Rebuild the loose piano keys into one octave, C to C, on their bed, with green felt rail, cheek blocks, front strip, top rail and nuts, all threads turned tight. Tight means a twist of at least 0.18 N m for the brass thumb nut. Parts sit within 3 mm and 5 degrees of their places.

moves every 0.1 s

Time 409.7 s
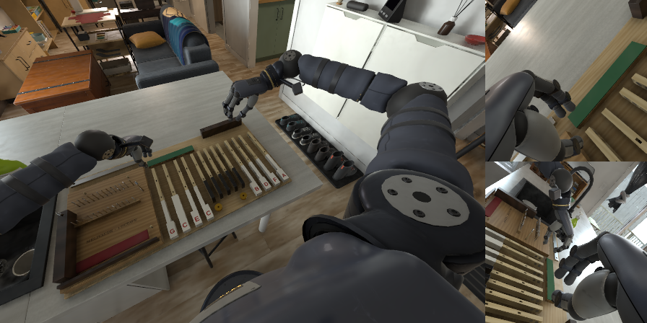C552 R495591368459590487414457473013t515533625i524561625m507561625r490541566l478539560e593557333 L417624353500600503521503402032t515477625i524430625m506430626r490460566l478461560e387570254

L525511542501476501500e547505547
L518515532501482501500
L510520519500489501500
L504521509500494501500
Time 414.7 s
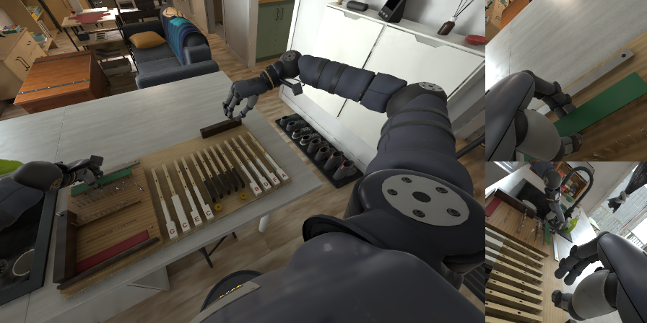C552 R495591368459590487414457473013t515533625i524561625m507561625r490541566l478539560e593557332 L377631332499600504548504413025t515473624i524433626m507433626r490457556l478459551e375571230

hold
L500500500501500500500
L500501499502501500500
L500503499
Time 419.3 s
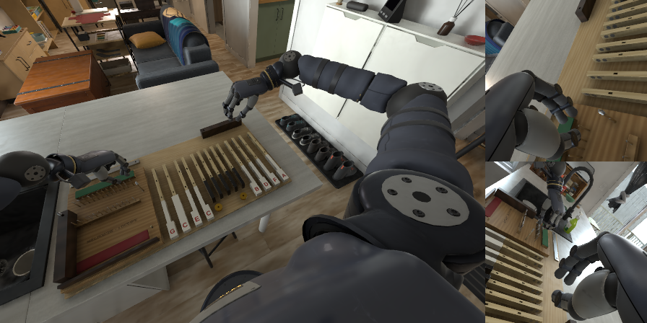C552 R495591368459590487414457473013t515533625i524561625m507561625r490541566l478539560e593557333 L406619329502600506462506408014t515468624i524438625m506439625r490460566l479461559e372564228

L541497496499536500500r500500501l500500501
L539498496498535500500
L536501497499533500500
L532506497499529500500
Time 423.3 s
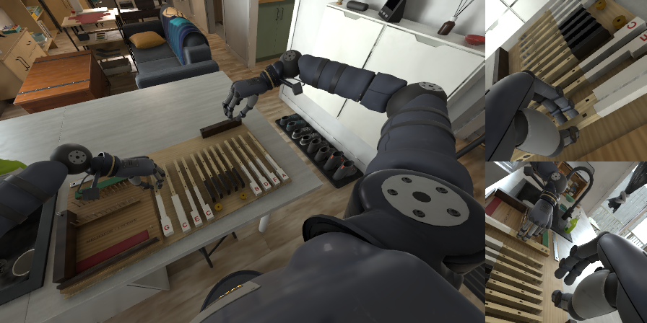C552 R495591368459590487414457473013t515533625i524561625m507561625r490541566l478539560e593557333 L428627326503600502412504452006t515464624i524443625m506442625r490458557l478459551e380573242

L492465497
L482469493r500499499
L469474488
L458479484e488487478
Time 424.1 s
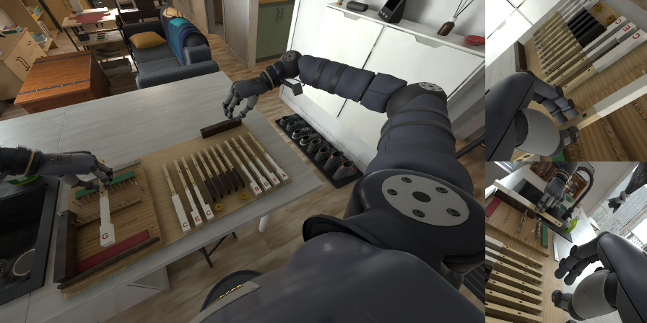C552 R495591368459590487414457473013t515533625i524561625m507561625r490541566l478539560e594557333 L398611315504600502412504452006t515464624i524443625m506442625r490457556l478458551e372564228

L478514492
L488522496e500505497
L495524498
L499522499500500501500
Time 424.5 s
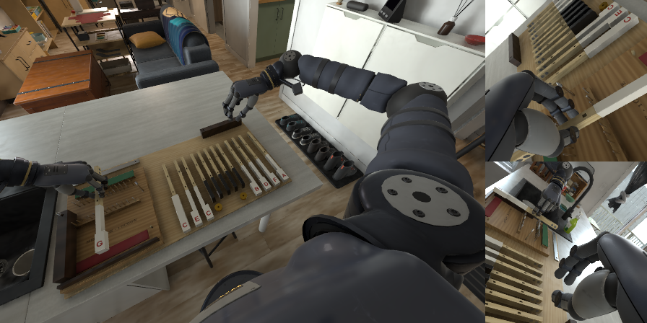C552 R495591368459590487414457473013t515533625i524561625m507561625r490541566l478539560e593557332 L393619313503600502412504452006t515464624i524443625m506442625r490457556l478458551e372566226

L501517499
L501510500
L500504500
hold
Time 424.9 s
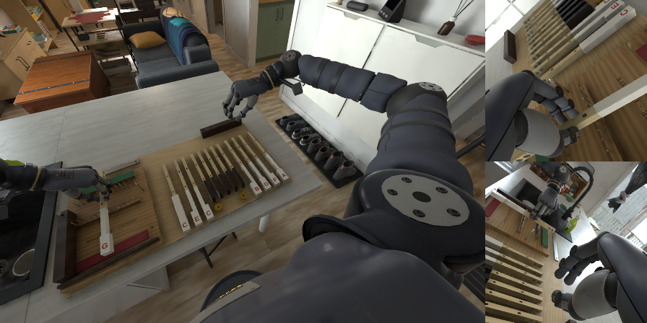C552 R495591368459590487414457473013t515533625i524561625m507561625r490541566l478539560e593557333 L393623313503600502412503452006t515464624i524443625m506442625r490457556l478458551e373569226

L500500500
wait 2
L500500500500499499500
L500501500500498497500t502486495i498509497
L499503500
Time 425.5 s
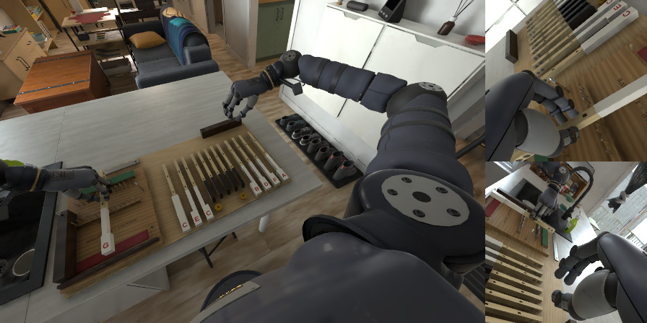C552 R495591368459590487414457473013t515533625i524561625m507561625r490541566l478539560e593557333 L393624313505600502413505451006t515464624i524443625m506442625r490457556l478458551e373569226

L499505500500499499500
L501505500
L501505500
L501504500
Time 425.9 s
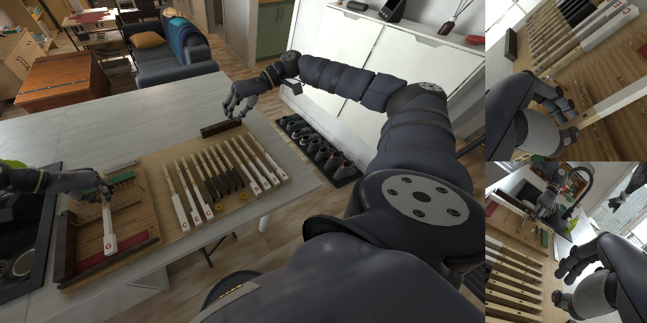C552 R495591368459590487414457473013t515533625i524561625m507561625r490541566l478539560e593557333 L393626313506600502414506450006t515464624i524443625m506442625r490457556l478458551e373570226

L500504500
hold
hold
hold
L500503500
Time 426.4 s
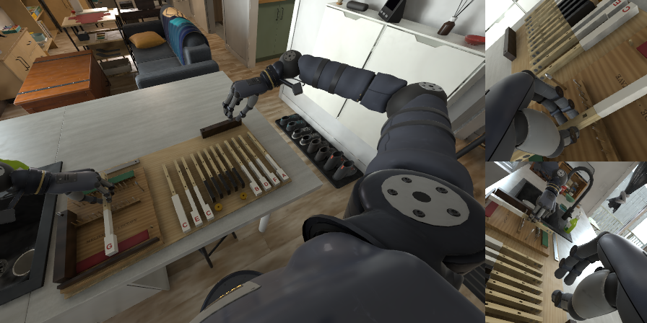C552 R495591368459590487414457473013t515533625i524561625m507561625r490541566l478539560e593557333 L393627313506600502414506450006t515464624i524443625m506442625r490457556l478458551e373571226

L500507500499500499500
L500509500
L500508500
L500506499
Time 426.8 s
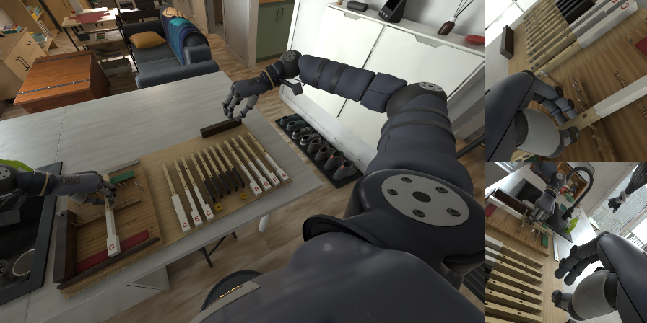C552 R495591368459590487414457473013t515533625i524561625m507561625r490541566l478539560e594557333 L393630313507600501414506450006t515464624i524443625m506442625r490457556l478458551e374573227

L500504499t502489497i498506498m500505499
L500502500t501496499i499502499m500502499
Lt500501500i500499500m500499500
Lt500502500i501498500m500498500
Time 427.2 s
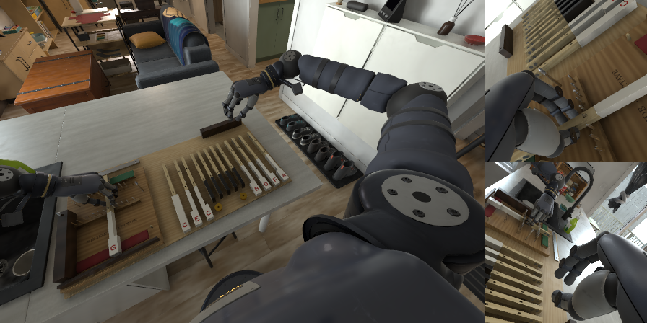C552 R495591368459590487414457473013t515533625i524561625m507561625r490541566l478539560e593557333 L393631314507600501414506450008t515465624i524442625m506442625r490457556l478458551e374573227

Lt500502500i500498500m500498500
Li500499500
Li500498500
Lr500503503l500501501
Lr500502506l500502505
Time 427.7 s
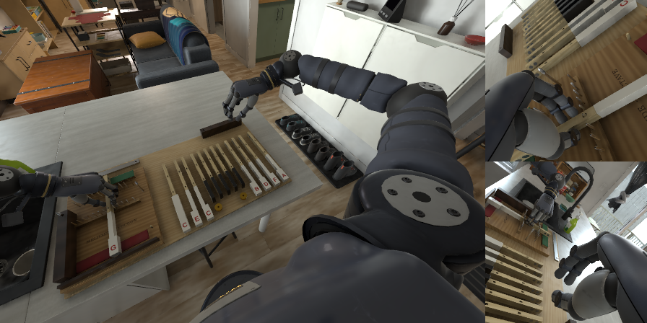C552 R495591368459590487414457473013t515533625i524561625m507561625r490541566l478539560e593557333 L393631313507600501414506450013t515467624i524439625m506440625r490459558l478459551e374573227

Lt500501500m500499500r500501505l500501504
Lr500500503l501501506
R499500499t500499500 Li499500500r500500502
R495503497500500499500 L500496499r500500502l501501504
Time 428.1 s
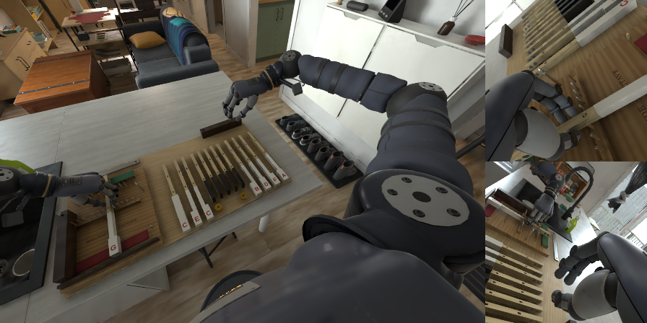C552 R494591368459590487414457473013t515533625i524561625m507561625r490541566l478539560e593557333 L393631313507600501414506450014t515468624i524439625m506439625r490460563l479461558e374573227

R489507495501499498500 L500491499r500500502l500500502
R479515490502498496500 L496485497501499500500r500500502
R469522484502497495500 L492480493501498499500r500500502
R459528479503496493500 L484475486501496498500r500500502e492485481
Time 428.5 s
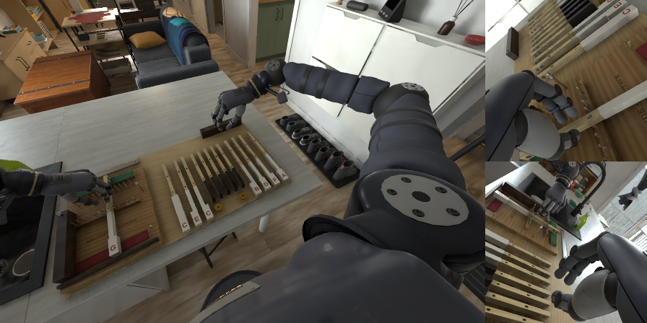C552 R484599363465593488412463469014t515532625i524561625m507561625r490541566l478539560e588559336 L391624311507600502415507448014t515468624i523439625m506439625r490460565l478461559e373571224

R452531477504496492500 L476472478502494498500
R450533475504496492500e458505519 L468472471503492497500
R450534474504496491500 L463473465504491496500
R450533475505496491500 L460474463504491496500
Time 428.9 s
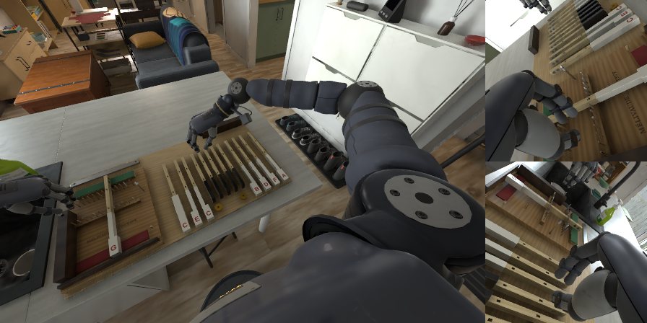C552 R464614353479597491411477461014t515532625i524561625m507561625r490541566l478539560e571562344 L377612299511599508422514439014t515468624i523439625m506439625r490460566l479461559e369565209

R450534475505496492500 L459475462504490496500
R451534476504496492500e442504509 L459475463504490496500
R452533476504496492500 L459475463504490496500
R457529479504496493500 L459475463504490496500
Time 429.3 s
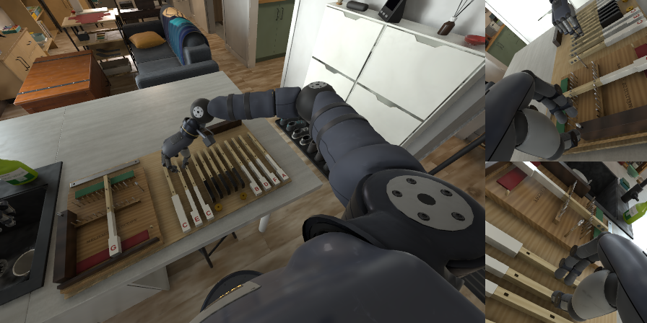C552 R443628343491600496411490455014t515532625i524561625m507561625r490541566l478539560e547565348 L360601283515598516433522429014t515468624i523439625m506439625r490460566l479461559e369561193

R464525482503497494500 L461475463504490496500
R475517487502498496500 L466478468504492497500e504489479
R485510492502499498500 L473482474503493497500
R494505497 L482487483501495498500
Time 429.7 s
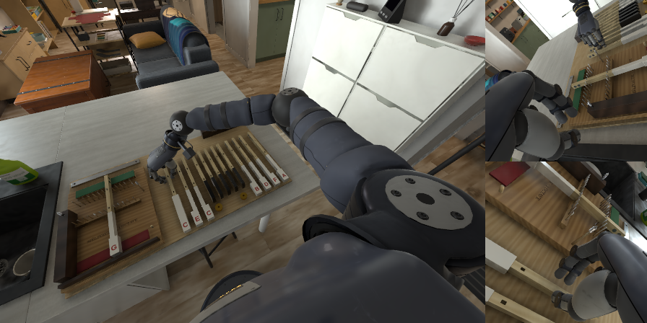C552 R434635338497600498412497452014t515532625i524561625m507561625r490541566l478539560e532568346 L346593271517596524443529423014t515468624i523439625m506439625r490460566l479461559e371557184

L490492490500497499500
L495497496
L498499499500500500500
hold
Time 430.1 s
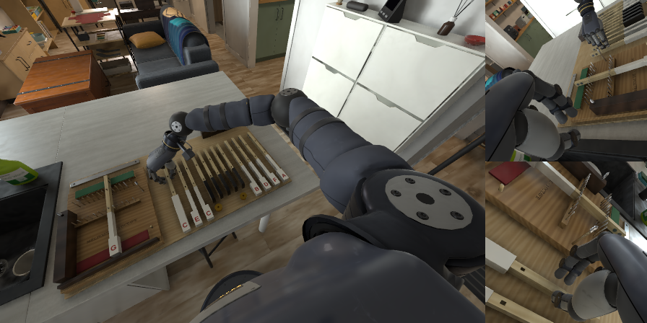C552 R433635338497600498412496452014t515532625i524561625m507561625r490541566l478539560e531568346 L344591269517596524444530422014t515468624i523439625m506439625r490460566l479461559e371557183

hold
R500503500
R500507501
R500509501
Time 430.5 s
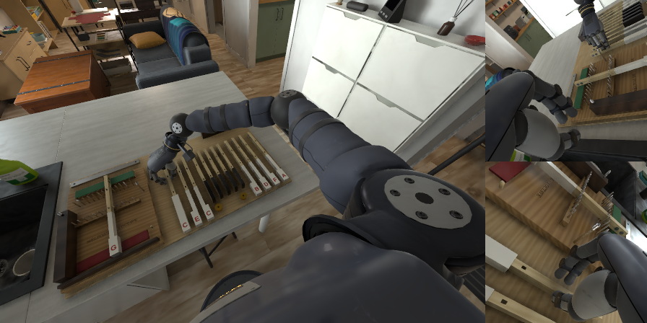C552 R433637338497600498412496452014t515532625i524561625m507561625r490541566l478539560e531569346 L344591269517596524444529422014t515468624i523439625m506439625r490460566l479461559e371557183

R500508500
R500506499
R501505499
hold
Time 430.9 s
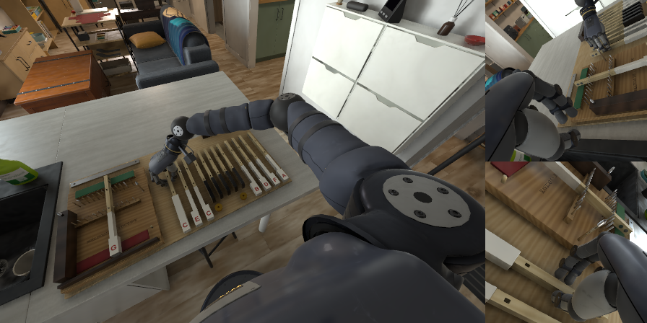C552 R433640338497600498412496452014t515532625i524561625m507561625r490541566l478539560e530571345 L344591269517596524444529422014t515468624i523439625m506439625r490460566l479461559e371557183

hold
Rt500505500i500496500m500495500
Rt500506500
Rt500506500i500495500m500494500
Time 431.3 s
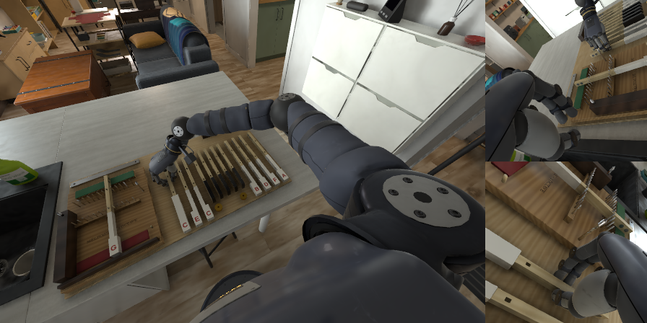C552 R433639338497600498412496452009t515534625i524558625m507558626r490541566l478539560e530571345 L344591269517596524444529422014t515468624i523439625m506439625r490460566l479461559e371557183

Rt500502499i499499500m499498499
Rt500508497i499498499m499496498
Rt501513495i499495498m499494496r500500497l501500497
Rt502517494i499494497m500492496
Rr500500497
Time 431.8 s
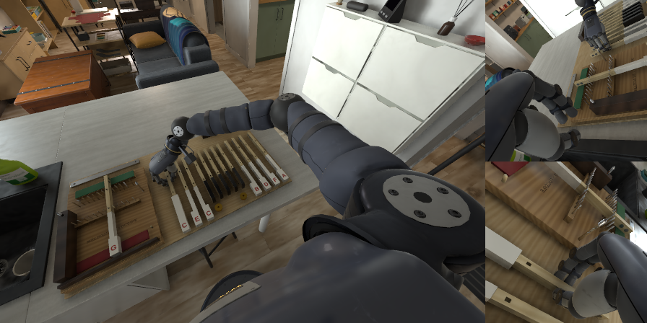C552 R434640338497600498412496452007t515536624i524558625m506557625r490541563l479539557e530571345 L344591269517596524444529422014t515468624i523439625m506439625r490460566l479461559e371557183

Rt501515495r500500497l501500497
hold
Rr500500497
R500499500r500501497l500500498
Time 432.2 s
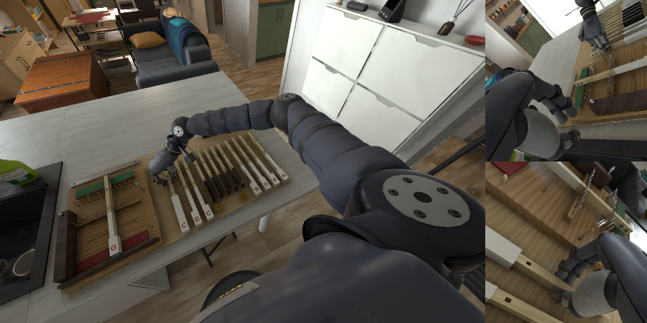C552 R434640338497600498412496452006t515536624i524558625m507557625r490540560l479539554e530571345 L344591269517596524444529422014t515468624i523439625m506439625r490460566l479461559e371557183

R500495500
R500490500
R498482500r500501498l500501498e499487503
R495474498
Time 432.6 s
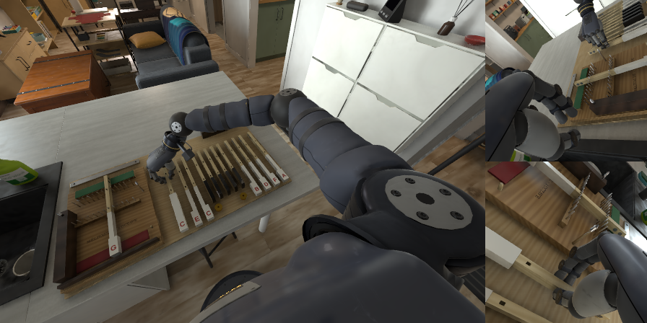C552 R433634338497600499412496452006t515536624i524558625m507557625r490542557l479540552e530568346 L344591269517596524444529422014t515468624i523439625m506439625r490460566l479461559e371557183

R486468495
R476465491499500499500r499501499l500501499
R464465487498499499500
R455467485498499499500e457485488
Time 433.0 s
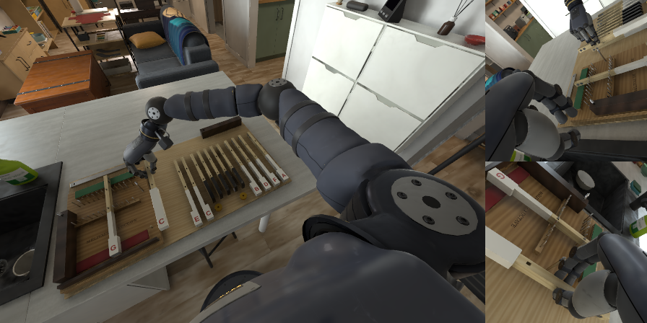C552 R421620334497600497413496451006t515536624i524558625m507557625r490543556l478541551e522561345 L344591269517596524444529422014t515468624i523439625m506439625r490460566l479461559e371557183

R456474485e457486486
R462483486e462491485
R474499490499500499500
R484510495
